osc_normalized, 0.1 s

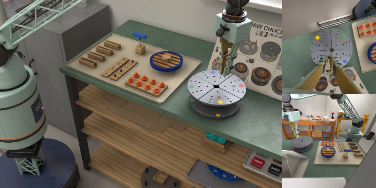R 1028 -75 179, -2 1 -100, -59 81 2, 7. Base. Camera 779 -1314 1025, -7 78 -62, 100 6 -4

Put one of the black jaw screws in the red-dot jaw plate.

[0.007, -0.006, -0.043, 0.000, 0.000, 0.000, 1.00, 0.000, 0.000, 0.000]
